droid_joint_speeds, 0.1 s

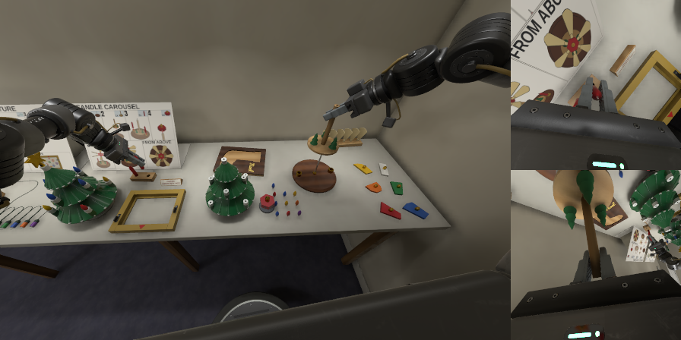R joints 129 63 -117 110 -46 15 -77, 575 -314 333, 49 50 -71, -71 71 1, 15. L joints 96 29 -131 40 -46 51 -132, 703 386 105, 13 -40 -91, -95 -32 0, 13. Torso joints 733. Base. Camera 128 -11 608, 67 -10 -74, -15 -99 0

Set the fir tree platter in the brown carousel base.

[-0.16, -0.07, -0.04, -0.59, 0.07, 0.39, -0.48, 1.00, 0.00, 0.02, 0.01, 0.02, 0.00, -0.01, -0.01, 1.00, 0.000, 0.000, 0.000, 0.00]
